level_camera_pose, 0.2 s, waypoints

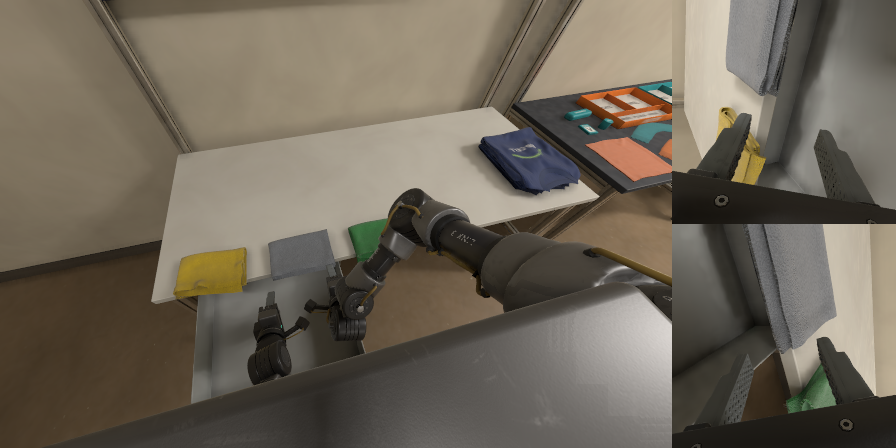R -14 733 314, -21 53 82, -13 -85 52, 59. L -185 728 224, -20 57 79, 15 82 -56, 58. Base. Head -14 54. Camera 1603, 0 81 58, 100 0 0
R496683329479553582487415552059 L454682306480557579515582444058 B500500500 E500500

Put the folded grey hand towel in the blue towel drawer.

R495684332479552583487414550059 L455683316479554582513584448058
